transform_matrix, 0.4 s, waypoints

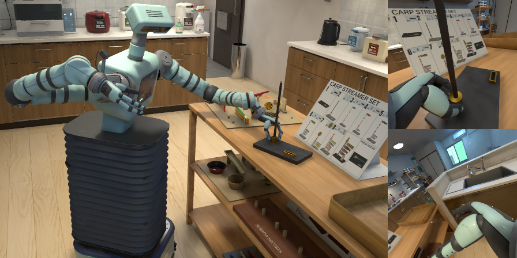R 295 -478 343, 72 57 -39, 53 -82 -21, 81, tips 13 -10 103, 18 89 104, 3 90 105. L 677 85 37, 23 -54 -81, -92 -40 0, 19, tips 14 -24 104, 21 -55 105, 5 -55 105. Base. Camera 748 -1523 732, -24 89 -39, 96 27 3
right matrix: 0.442 0.528 0.725 0.295 0.056 -0.823 0.566 -0.478 0.895 -0.210 -0.393 0.343; gripper: 0.081; thumb: 0.013 -0.010 0.103; index: 0.018 0.089 0.104; middle: 0.003 0.090 0.105
left matrix: 0.326 -0.917 0.232 0.677 -0.743 -0.400 -0.537 0.085 0.585 0.003 -0.811 0.037; gripper: 0.019; thumb: 0.014 -0.024 0.104; index: 0.021 -0.055 0.105; middle: 0.005 -0.055 0.105
base: 0.000 0.000 0.000

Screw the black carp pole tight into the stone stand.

right matrix: 0.442 0.527 0.726 0.296 0.055 -0.823 0.565 -0.478 0.895 -0.209 -0.393 0.343
left matrix: -0.292 -0.929 -0.227 0.680 -0.752 0.370 -0.545 0.088 0.591 0.011 -0.807 0.037; gripper: 0.004; thumb: 0.014 -0.039 0.099; index: 0.019 -0.045 0.102; middle: 0.005 -0.048 0.102
